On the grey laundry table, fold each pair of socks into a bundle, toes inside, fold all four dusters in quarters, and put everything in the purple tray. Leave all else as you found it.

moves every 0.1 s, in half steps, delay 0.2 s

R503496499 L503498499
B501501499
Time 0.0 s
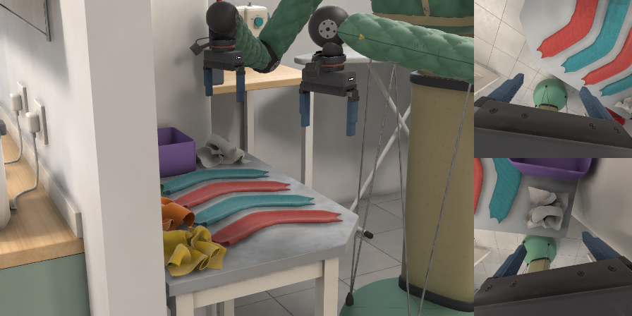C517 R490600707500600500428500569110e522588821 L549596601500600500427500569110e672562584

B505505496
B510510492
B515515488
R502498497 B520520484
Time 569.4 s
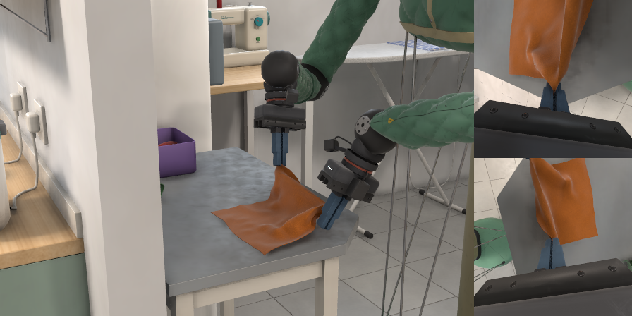C517 R524618610498592461413479456002e554597751 L543635564453588496580544540003e648540480

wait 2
L502496502500500500510
L502494502500500500523
L504492500
L506492500498500500509
L510492494
L512490490
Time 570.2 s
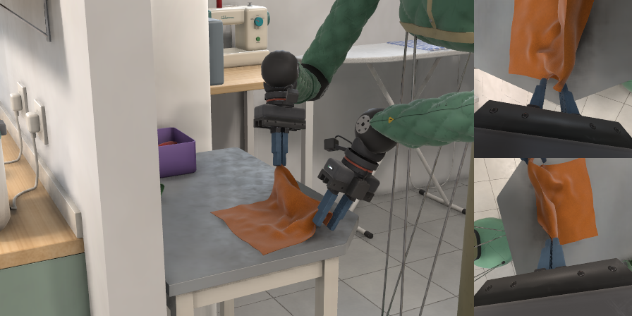C517 R524618610497592461413479456002e554597751 L543635563453588497580544540026e648539480

L517488483
L521488479500500500503
L519488483
L516484489
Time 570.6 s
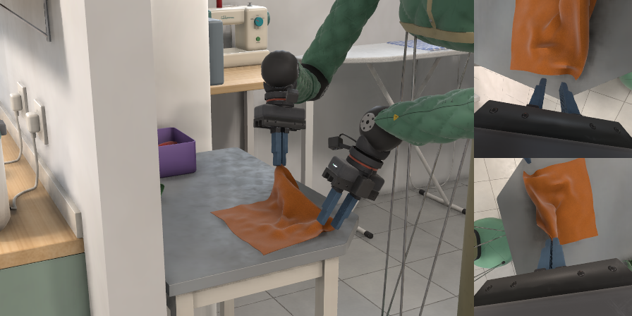C517 R524618610497592461413479456002e554597751 L546633561453588496580544540027e650537478

L512476496502500490500
L508468502507498478503
L508460506507498472500
L508456506507498470500
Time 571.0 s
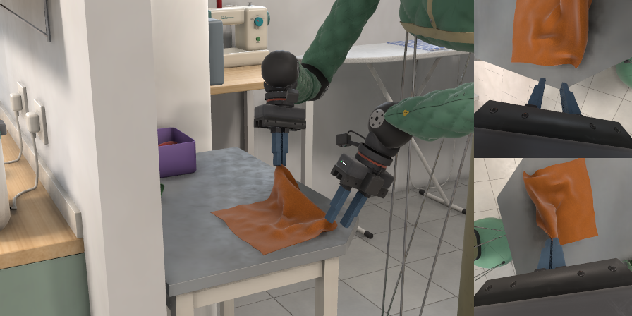C517 R524618610497592461413479456002e554597751 L549630558456590497581542540030e653532476

L508458506507498472500
L508464504507498474500
L506480504505500482500
hold
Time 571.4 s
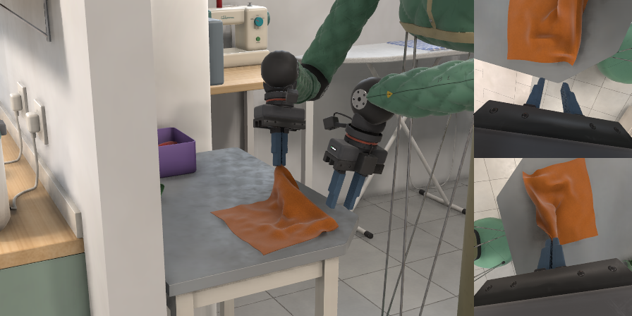C517 R523618610497592461413479456002e554597751 L550622559475597501587522544033e649528475

hold
hold
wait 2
R502496504500500500510 L490496500500500498500
R504496504500500500520 L480498495502500496503
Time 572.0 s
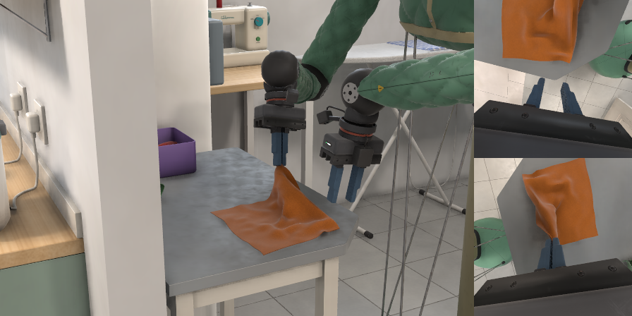C517 R524618610497592461413479456002e554597751 L551620559483598504589514544033e647527474

L472498493502500496500
R500496502502500500518 L468500493502500496500
R492492498506500498500 L462500491502500494500e464506505
R480490493512502496505 L460498489502500494500
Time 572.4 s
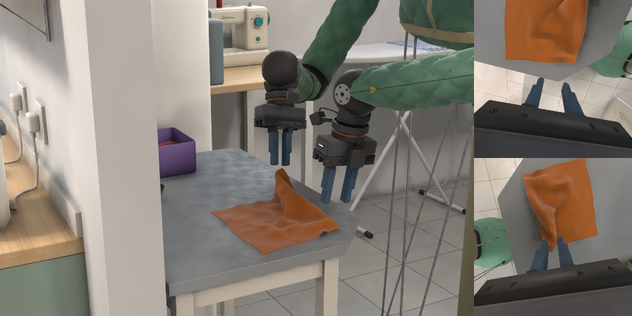C517 R524618611497592461413479456022e554597751 L547620558485599505589511544036e644528475

R462490487516502497500e462494445 L460500489502500496500
R453490480516502497505 L462502491502500496500
R451490480516502495500 L462504491502500496500
R451492480514502496500 L460506491500500496500
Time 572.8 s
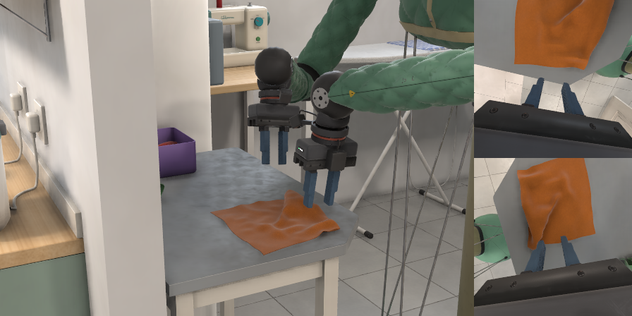C517 R519617609499595468412484455032e549596745 L538621555489599507589507544036e638529476

R455500482512502498500 L458514491
R459506485508500498500 L456518490500500498500
R457518485506500498500 L458522491500500498500
R457528483506500498500 L458524491500500498500
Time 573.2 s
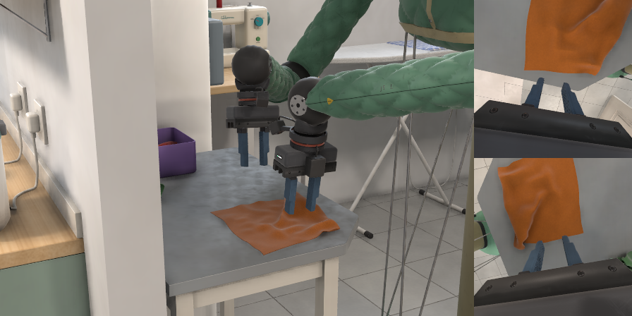C517 R508616604501598479411492455037e541593734 L529623552492599507590504544036e632532477

R459534483508500498500 L460524491500500498500
R459538485508502500500 L462522491500500498500
R465536485506502500500 L470516493498500498500
R468532487506500498500 L480510497498500498500
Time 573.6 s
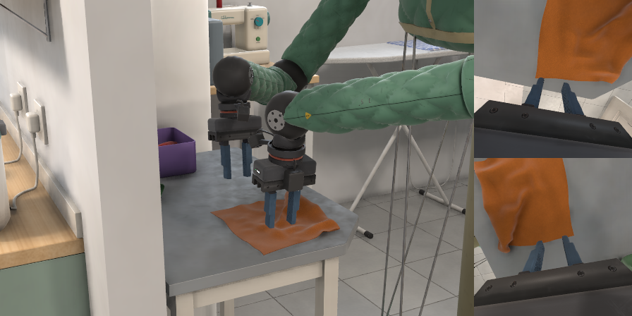C517 R499622600503599484411496455037e536591727 L520629550494599508590502544036e625536480

R474526493506500498500 L490502500500500498500
R482520495506500500500
R492508498
R498500500
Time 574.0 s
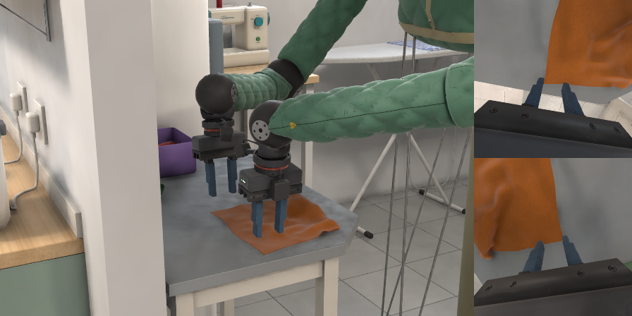C517 R491630597505599489411499455037e533589721 L515632548496600508590500544036e621538482

hold
hold
R500506502 L500506504
R500516504 L500516504
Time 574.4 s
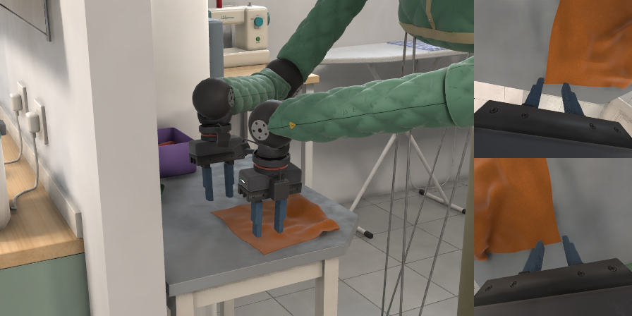C517 R490632596504600491411500455037e533589719 L515632548496600508590500544036e621538482

R500522504 L500522506
R500522504 L500522504
R502520504 L500520504e484510509
R502516504 L500516504
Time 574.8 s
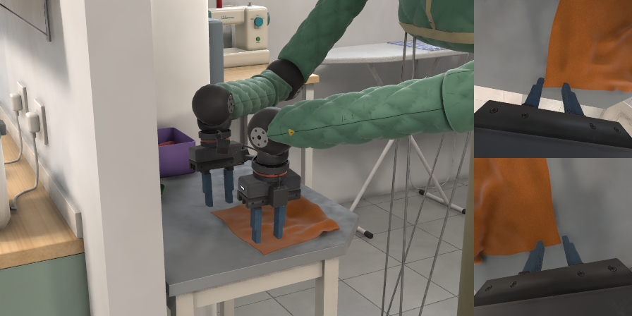C517 R490636596504600491411500455037e533589719 L515636549496600508590500544036e620540483

R500512502 L500510504
R500508502 L502508502
R502504502 L500504502
L500502502
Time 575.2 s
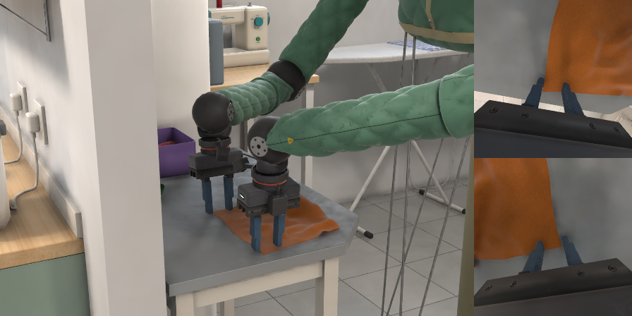C517 R490640596504600491411500455037e534590719 L514640549496600508590500544036e619541484

R502500502
hold
R502500502500500500494 L502500502500500500492
hold
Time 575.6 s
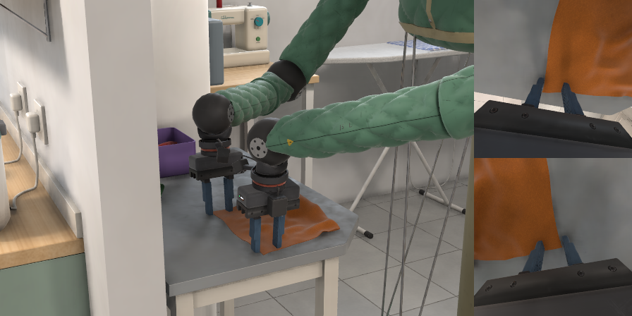C517 R490640596504600491411500455037e535590719 L514640549496600508590500544036e619542485

hold
hold
R500500502500500500490 L500500502498500502494
R500500502500500500490
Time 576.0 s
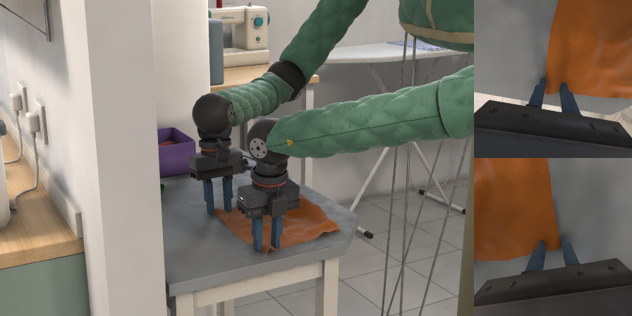C517 R490640596504600491411500455031e535590719 L514640549496600508590500544028e619542485

R500500502498500500504
hold
hold
R500500502500500500490 L500500502500500500493
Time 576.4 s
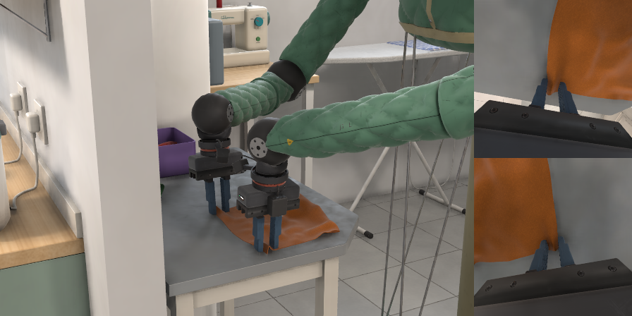C517 R490640596505599491411500455023e534590719 L514640549496600508590500544022e619542485

R500500502500500500490
R500500500500500502490 L500500500
R500500502500500502496
R502500502500500500503
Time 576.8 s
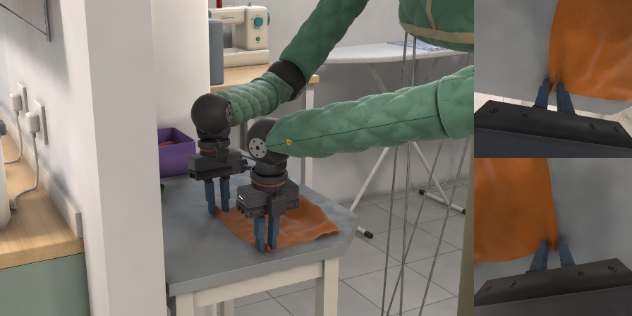C517 R490640596505599491411500455015e534590719 L514640549496600508590500544015e618542485

R502500502500500500493 L502500502500500502495
R502500502500500500491
R500500502500500500491
R500500502498500500504
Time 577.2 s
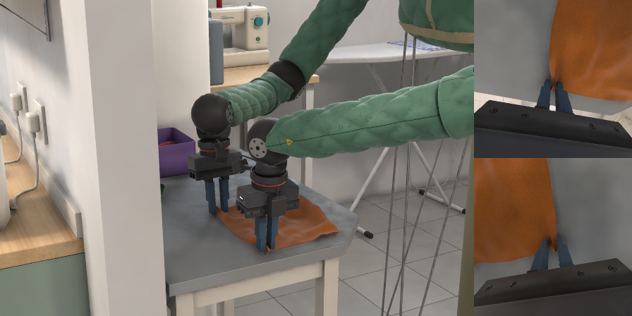C517 R490640596504600491411500455012e534590719 L514640549496600508590500544010e619542485

hold
hold
R502500502500500500495 L500500502500500500496
hold
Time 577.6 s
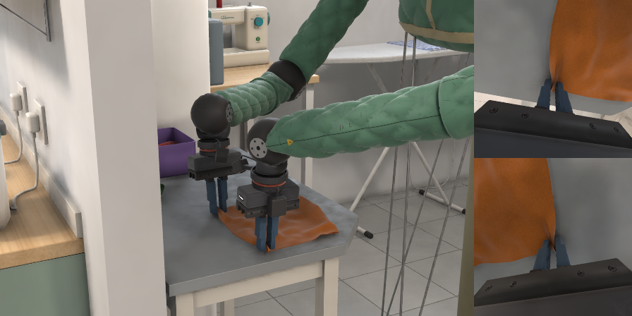C517 R489640596505599491411500455012e534590719 L514640549496600508590500544010e619542485

R500500502
R500500502500502502504 L502500502500500500504
R500500502500502502495 L502502502500500500495
R500500502500500500500
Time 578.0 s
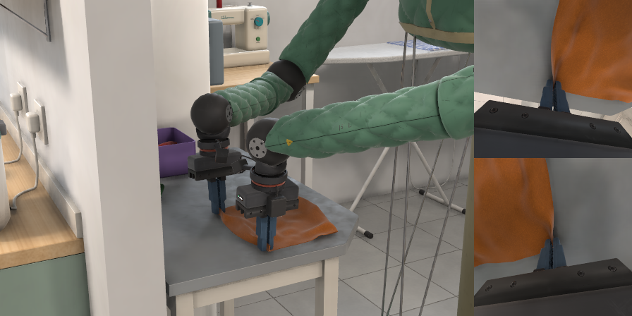C517 R489640596505599491411500455004e534590719 L514640549496600508590500544004e619542485

L502500502
hold
hold
L502500500
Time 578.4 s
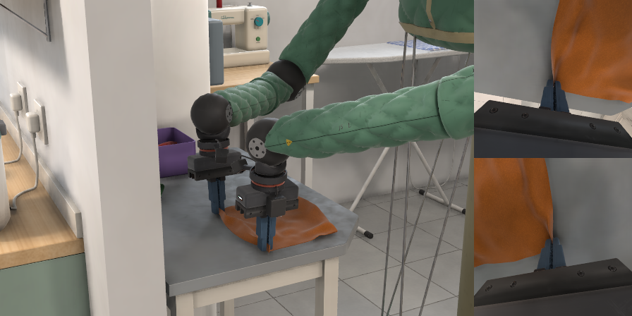C517 R489640596504600491411500455003e534590719 L514640549496600508590500544002e618542485

R500498502
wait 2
R500488500498500502500 L500490502498500502500
R500478500494500504500 L500480502498500504500
R502468502494500504500 L500468502498500506500
R502464504494500504500 L500462500
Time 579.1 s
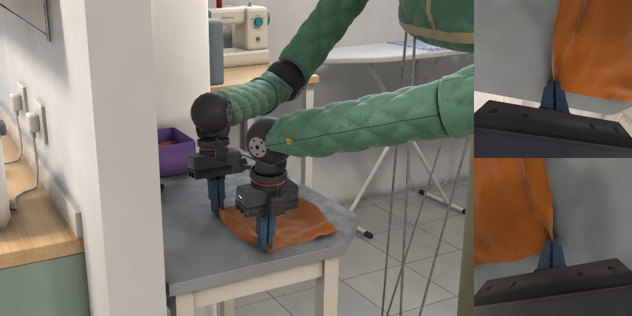C517 R489640596504599491411500455003e534590719 L514640549495600508590501544002e619542484

R502460502494500504500 L500458500500500506500
R502460500494500504500 L498458500500500506500
R502458498494500504500 L498458502498500504500
R500460500494500504500 L498460502498500504500
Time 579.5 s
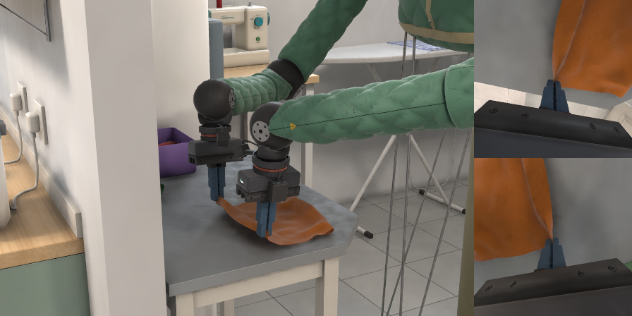C517 R489632596501599486411494456003e534589722 L513632548491599507589505544002e621539482

R500458500494498504500 L498458500498500506500
R498458500492498506500 L496458498498500508500
R498454500492500506500e498498498 L496454498498500508500
R496456500492500506500 L496454500498500508500
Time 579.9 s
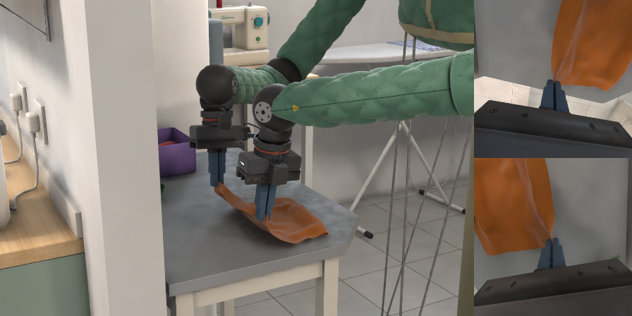C517 R489624595498598482411490455003e533588723 L512625548488599506589508544002e622535481

R496454498492498506500 L494454500498500508500
R494454498492498506500 L494454498498500508500
R494452496492500506500 L492452496498500508500
R494454498492500506500 L494454498498500508500e498482494
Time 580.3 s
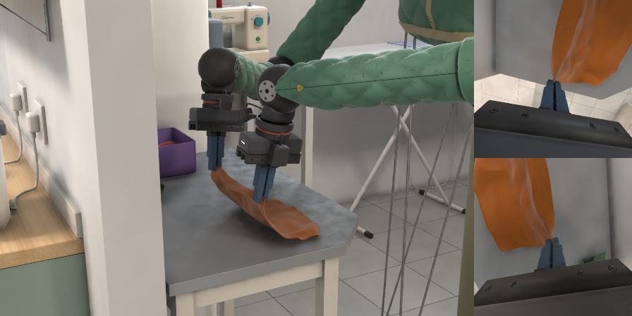C517 R488614595494597475412483455003e532588725 L511614547481598504589515544002e624532479

R494454498492498506500 L494454500498500508500
R494454498492498506500 L494454500498500508500
R496456498492500506500 L494454498498500508500
R496458500492500506500 L496458498498502508500
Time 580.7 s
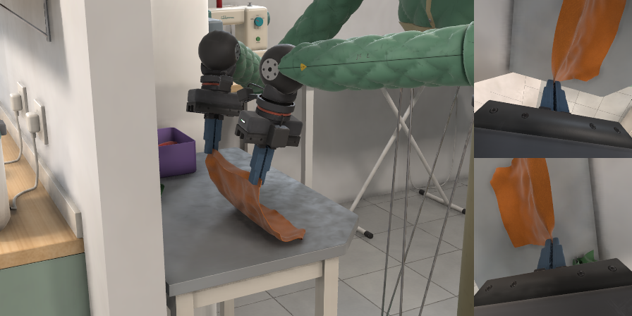C517 R486604594490595470413477456003e530586726 L509605547476597503588521544002e626527477

R496458500492498506500 L498458500498502508500
R496456500494498504500 L496458500498500506500
R496456500494500504500 L496456500500500506500
R496454500494500504500 L496454500500500506500
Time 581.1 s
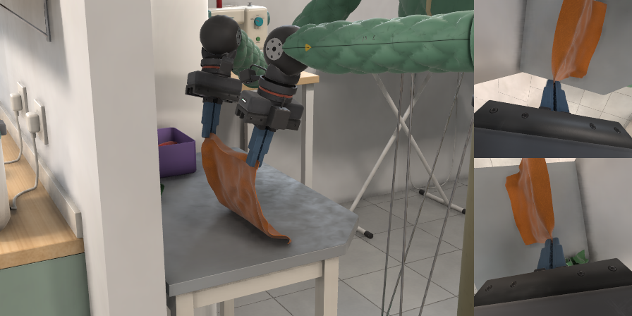C517 R485596593487592464415471457003e529585727 L508596546471596502587526543002e628524475

R496456500496500504500 L496454500498500506500
R498458500496498504500 L496456502498500506500
R498460500494498504500 L498460502500502506500
R498464500494500506500e494498490 L498464500500502506500
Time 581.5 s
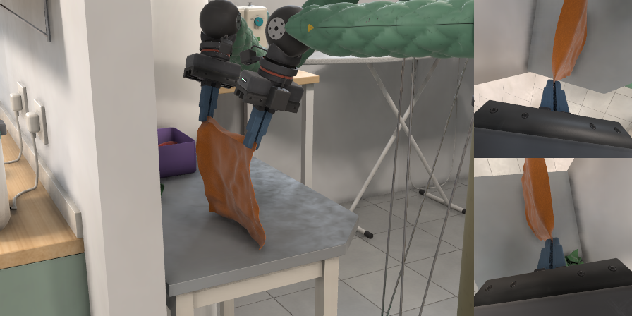C517 R484587592485591461415468458003e526583727 L507587545467594501585530543002e629521474

R498470500496500506500e496500490 L498470500498500506500
R500478502496498504500 L500478502498500506500
R500486502 L500486502
L502494502500500502500
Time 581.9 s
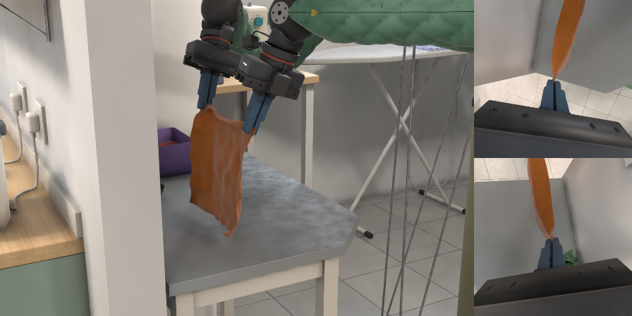C517 R483580592482589458417463458003e525582726 L506580545463593501584533542002e630519473

hold
hold
R502496502
hold
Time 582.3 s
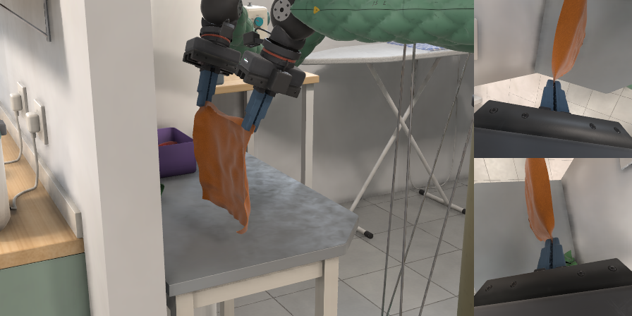C517 R483579592482588457417463458003e525582727 L506580545462592501584535542002e631518473

hold
hold
L500496504
hold
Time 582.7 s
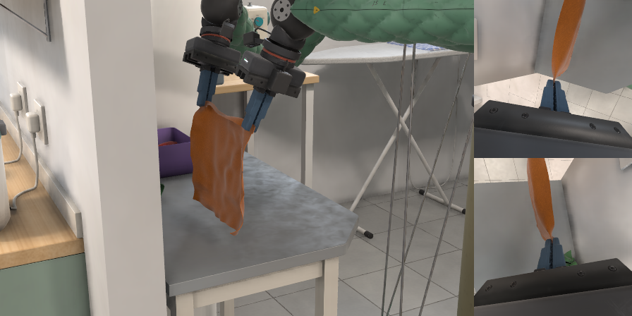C517 R483579592482588457417463458003e525582727 L506580545462592501584535542002e631518473

hold
hold
hold
hold
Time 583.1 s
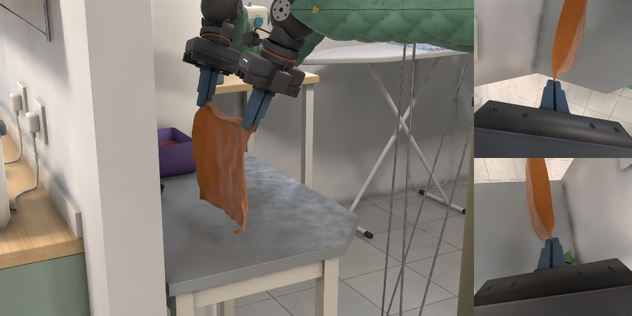C517 R483579592482588457417463458003e525582727 L506579545462592501584534542002e631519473

hold
hold
hold
hold
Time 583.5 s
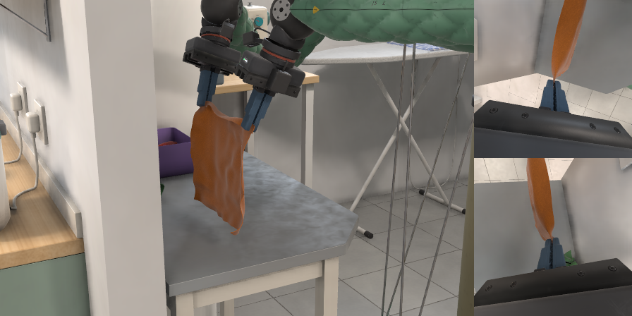C517 R483579592482588457417463458003e525582727 L506579545462592501584535542002e631519473

hold
hold
hold
hold
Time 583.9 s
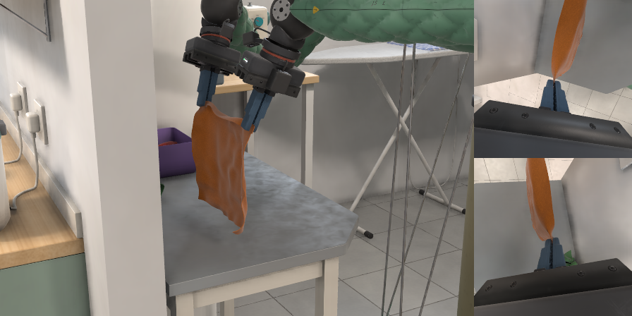C517 R483579592482588457417463458003e525582727 L506579545462592501584535542002e631519473

hold
hold
hold
hold
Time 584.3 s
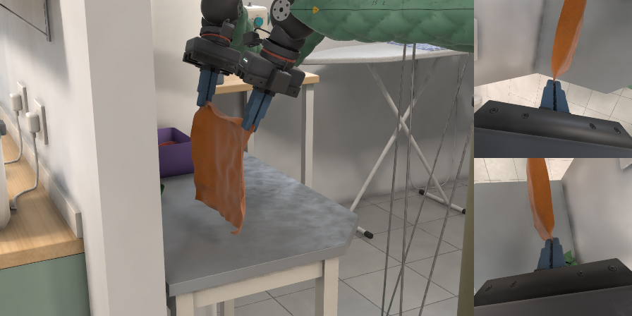C517 R483579592482588457417463458003e525582727 L506579545462592501584535542002e631519473

hold
hold
hold
hold
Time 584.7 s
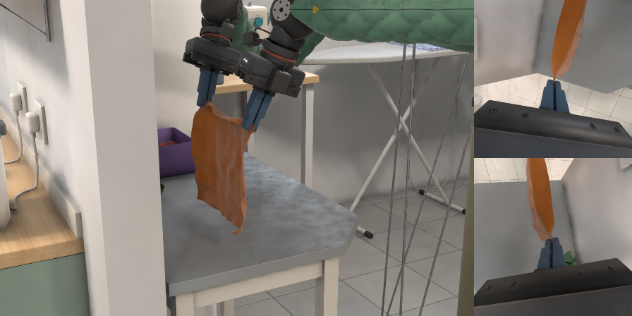C517 R483579592482588457417463458003e525582727 L506579545462592501584535542002e631519473

hold
hold
hold
hold
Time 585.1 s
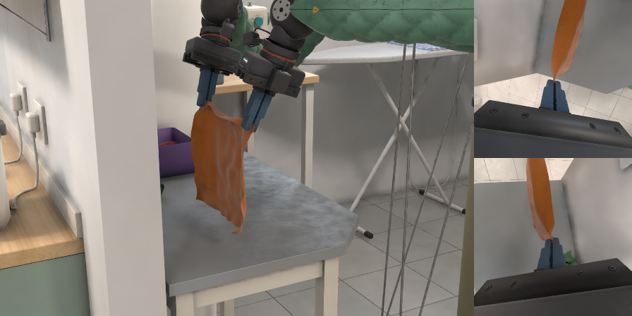C517 R483579592482588457417463458003e525582727 L506579545462592501584535542002e631519473

R508502506498500502500 L510500506500500502500
R516506511 L516506511498500504500
R522510513 L522510513498500504500
R524510513500500502500 L524510513498500504500
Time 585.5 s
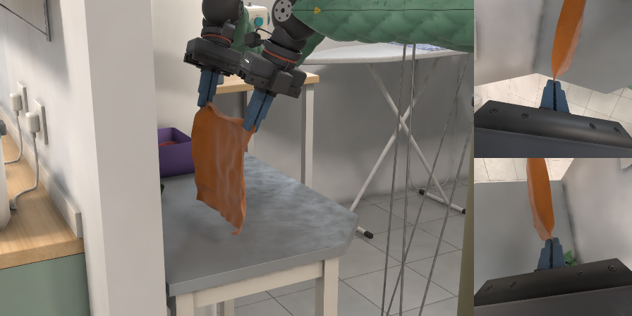C517 R484580592481588456417462458003e525582727 L507580545461592501584535542002e631518473

R526512515 L526512515498500504500
R527514517498500502500 L527514515e506502500
R527516517498500502500 L530516515498500504500
R529516517 L529516517
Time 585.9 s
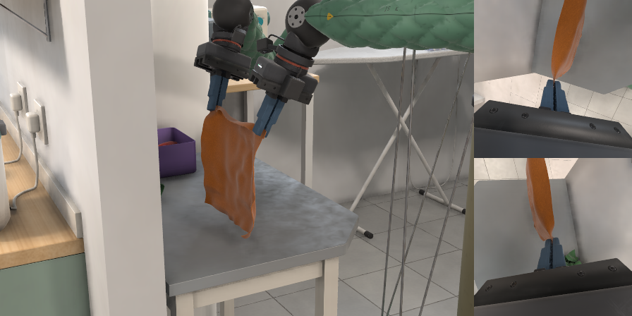C517 R489583595480588456418461458003e528584731 L512583548459591499583538541002e634519473

R527516515500500502500 L529518517498500504500
R529518515 L527518515
R530518515 L528518515
R526520515 L528520515
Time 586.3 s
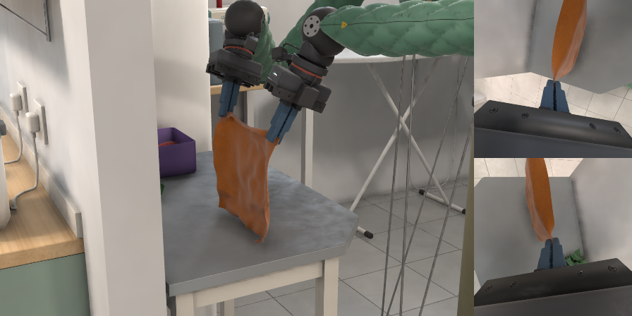C517 R494587597479587456418460459003e532587735 L517587550457590498582540541002e638520472

R525522517 L526520515
R527524517 L527522517
R530526515498500502500 L529526517
R530526515 L530526515
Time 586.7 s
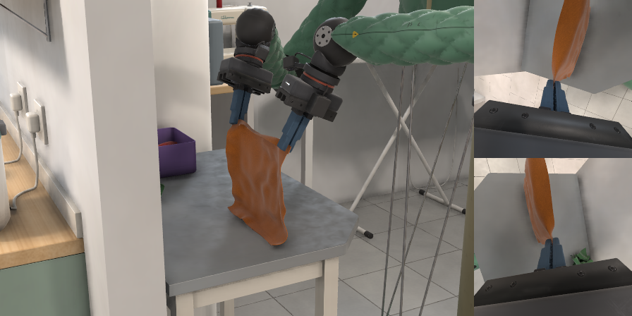C517 R500592601479587456418460459003e536589739 L523592553456590498582541541002e640521473

R527526517 L528526515
R526526515 L528526515
R526526515 L526526515
R526524515 L526524515
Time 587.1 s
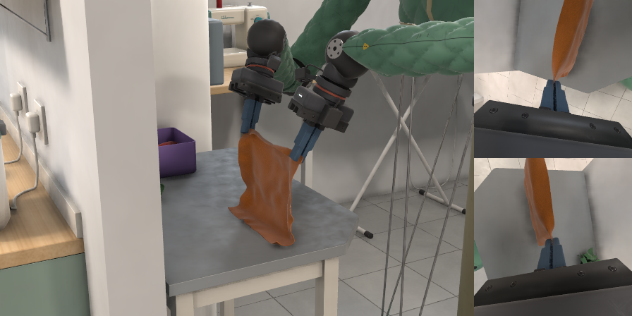C517 R506598604479587455419459459003e541591744 L529598556456590498582541541002e643523473

R526524513500500498500e522512507 L524522515
R526526513500500496500 L526526515500500498500
R524524515 L526526513
R526526515500500498500 L526526513500500498500
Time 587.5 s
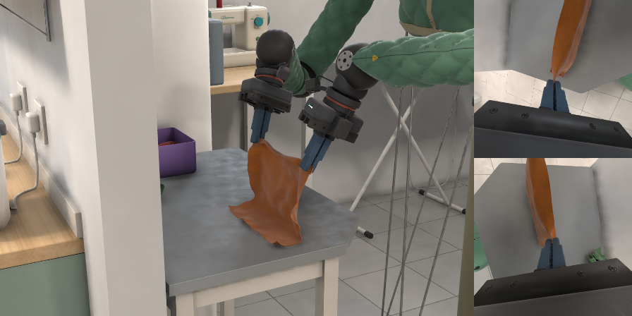C517 R511604606480587455418460459003e546594748 L534604559456590498582540541002e645525474

R526526515500500496500 L524524515502500498500
R524526515500498496500 L524524515502500498500
R522524513 L522524513500500496500
R522522511500500498500 L522524513
